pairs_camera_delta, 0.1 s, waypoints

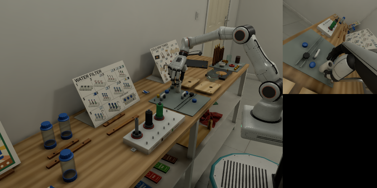R 270 -83 1638, 0 90 45, -60 36 -71, 46, tips 21 33 176, 34 100 178, 9 100 178, -14 57 93, -30 56 85. Base. Camera 1517, 0 -90 -44

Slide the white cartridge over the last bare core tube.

position x=+0 y=+0 z=+0 grip=-6 thumb thumb_x=+0 thumb_y=+5 thumb_z=+0 index index_x=+0 index_y=-5 index_z=+0 middle middle_x=+0 middle_y=-5 middle_z=+0 ring ring_x=+0 ring_y=+0 ring_z=-1 little little_x=+0 little_y=+0 little_z=+0
